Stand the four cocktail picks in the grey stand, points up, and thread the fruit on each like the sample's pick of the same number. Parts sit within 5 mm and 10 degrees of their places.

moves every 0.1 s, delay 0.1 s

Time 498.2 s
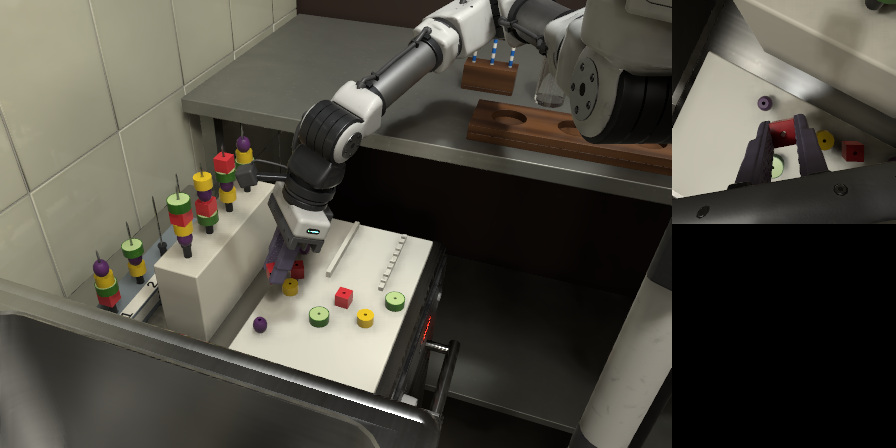C536 R479639415464593487465500594021e565563480

R492445502500491500500
R491446502500491500500e502467497
R489446502500490500500
R486448502500489499500
R477453504499487500500
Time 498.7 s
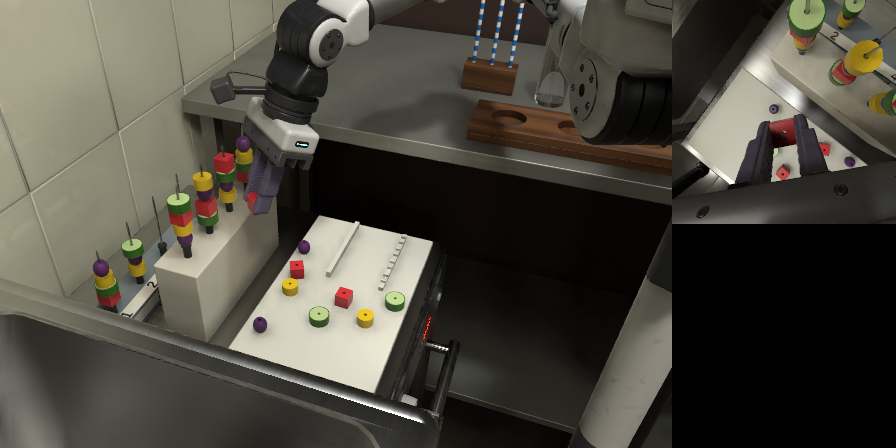C536 R475612416467593482451499587021e567545479

R466460506500484500500e476494495
R457472508500483500500e466498493
R450483509500483500500e457505490
R447493510500483500500e455511488
R447500510500483501500e453513484
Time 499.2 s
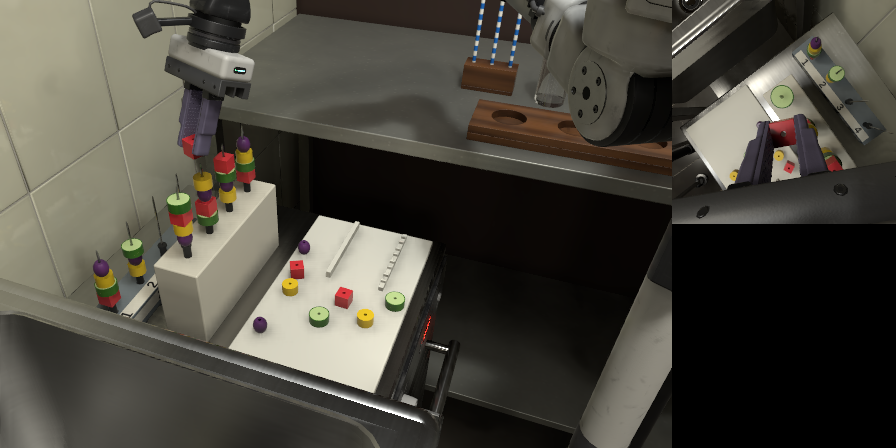C536 R453593420475593472425501566021e552543476

R448508510500483501500e454514481
R450515510501484501500
R460528508501485501500
R472540506501487501500
R485547504501490500500e483526489
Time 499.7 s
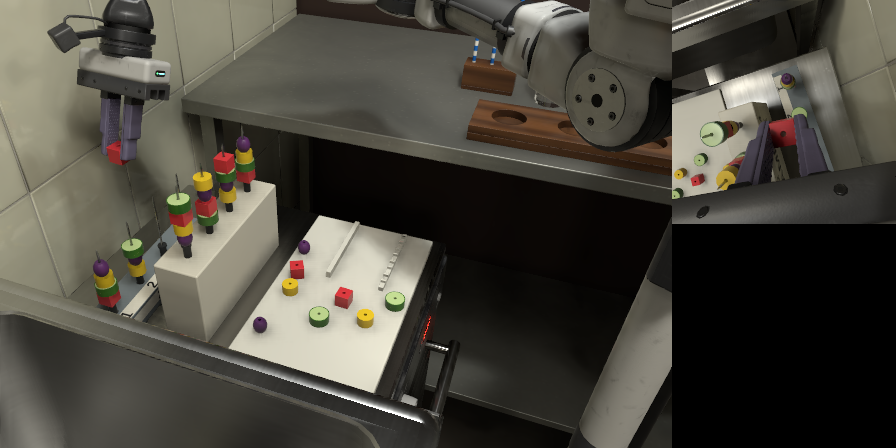C536 R430599424484592465410500543021e527552466

R495548502501493500500e491522494
R499540501501496501500e497518498
R500529500500498501500
R501515500
hold
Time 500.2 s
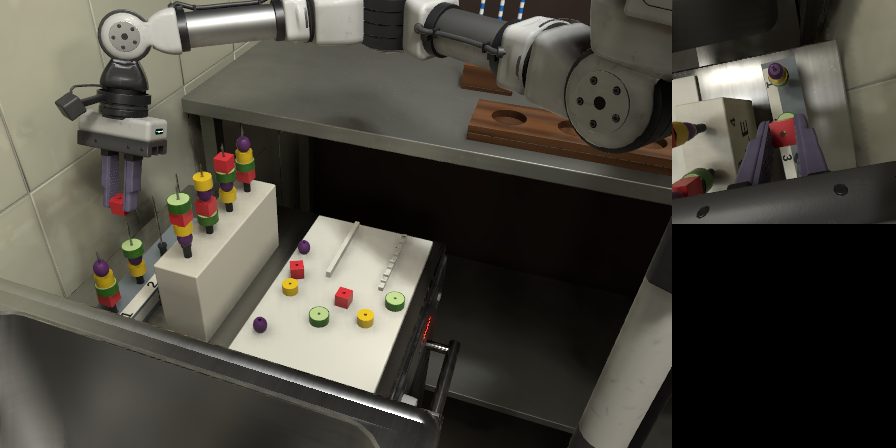C536 R426622425488592464405500531021e522563462

hold
hold
R500505500501500499500
R500510500502500499500
R500511499
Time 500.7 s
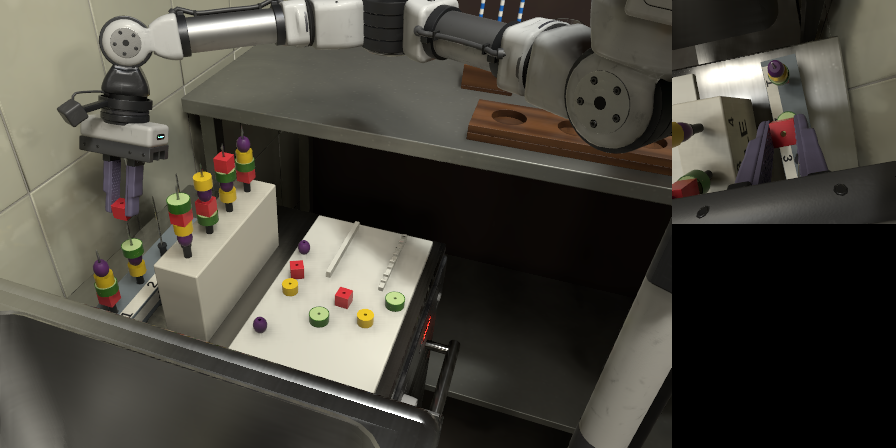C536 R426623425489593465405500531021e522564462

R500511500
R500516500
R500520500
R500520500e501506499
R500517500
